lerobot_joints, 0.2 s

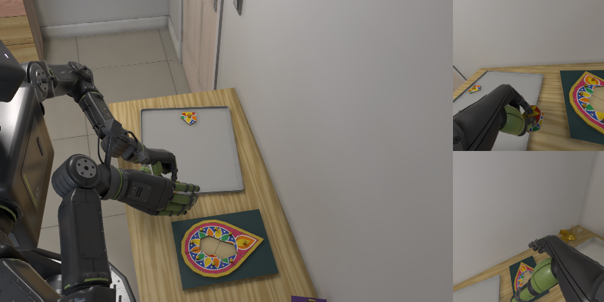R joints 105 48 -69 143 -112 91 -39, 387 -74 449, 33 65 -68, 87 -50 -6, 96, tips 15 -12 123, 21 106 124, 4 106 125, -13 107 122, -28 104 102. L joints 14 52 -54 133 -2 -80 113, 388 185 85, 27 -34 -90, -80 -60 -1, 0, tips 15 -36 124, 16 -56 126, 6 -45 64, -10 -42 57, -22 -41 52. Torso joints 395. Base. Camera 390 -673 1264, 12 63 -77, 99 -9 8
{"right_j1.pos": 104.5, "right_j2.pos": 48.1, "right_j3.pos": -68.7, "right_j4.pos": 142.7, "right_j5.pos": -112.1, "right_j6.pos": 91.0, "right_j7.pos": -38.9, "right_grip.pos": 100, "right_thumb_x.pos": 14.9, "right_thumb_y.pos": -12.0, "right_thumb_z.pos": 123.1, "right_index_x.pos": 21.1, "right_index_y.pos": 105.6, "right_index_z.pos": 124.2, "right_middle_x.pos": 3.9, "right_middle_y.pos": 106.3, "right_middle_z.pos": 125.3, "right_ring_x.pos": -12.5, "right_ring_y.pos": 106.7, "right_ring_z.pos": 121.6, "right_little_x.pos": -28.2, "right_little_y.pos": 104.3, "right_little_z.pos": 102.2, "left_j1.pos": 14.4, "left_j2.pos": 51.7, "left_j3.pos": -53.7, "left_j4.pos": 132.6, "left_j5.pos": -2.0, "left_j6.pos": -79.7, "left_j7.pos": 112.5, "left_grip.pos": 0, "left_thumb_x.pos": 14.8, "left_thumb_y.pos": -36.3, "left_thumb_z.pos": 124.3, "left_index_x.pos": 15.9, "left_index_y.pos": -56.4, "left_index_z.pos": 126.0, "left_middle_x.pos": 6.5, "left_middle_y.pos": -44.9, "left_middle_z.pos": 64.4, "left_ring_x.pos": -10.1, "left_ring_y.pos": -41.9, "left_ring_z.pos": 57.3, "left_little_x.pos": -21.9, "left_little_y.pos": -41.5, "left_little_z.pos": 51.9, "t1.pos": 394.6, "forward.pos": 0.0, "left.pos": 0.0, "turn_left.pos": 0.0}

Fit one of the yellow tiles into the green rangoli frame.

{"right_j1.pos": 104.5, "right_j2.pos": 48.1, "right_j3.pos": -68.7, "right_j4.pos": 142.7, "right_j5.pos": -112.1, "right_j6.pos": 91.0, "right_j7.pos": -38.9, "right_grip.pos": 100, "right_thumb_x.pos": 14.9, "right_thumb_y.pos": -12.0, "right_thumb_z.pos": 123.1, "right_index_x.pos": 21.1, "right_index_y.pos": 105.6, "right_index_z.pos": 124.3, "right_middle_x.pos": 3.9, "right_middle_y.pos": 106.3, "right_middle_z.pos": 125.3, "right_ring_x.pos": -12.6, "right_ring_y.pos": 106.7, "right_ring_z.pos": 121.6, "right_little_x.pos": -28.2, "right_little_y.pos": 104.3, "right_little_z.pos": 102.2, "left_j1.pos": 17.8, "left_j2.pos": 52.8, "left_j3.pos": -54.6, "left_j4.pos": 130.2, "left_j5.pos": 3.4, "left_j6.pos": -70.9, "left_j7.pos": 104.9, "left_grip.pos": 0, "left_thumb_x.pos": 15.8, "left_thumb_y.pos": -43.5, "left_thumb_z.pos": 122.1, "left_index_x.pos": 16.9, "left_index_y.pos": -48.7, "left_index_z.pos": 123.5, "left_middle_x.pos": 6.4, "left_middle_y.pos": -44.9, "left_middle_z.pos": 64.2, "left_ring_x.pos": -10.5, "left_ring_y.pos": -41.4, "left_ring_z.pos": 58.0, "left_little_x.pos": -21.5, "left_little_y.pos": -41.5, "left_little_z.pos": 51.8, "t1.pos": 394.5, "forward.pos": 0.1, "left.pos": 0.1, "turn_left.pos": 0.0}
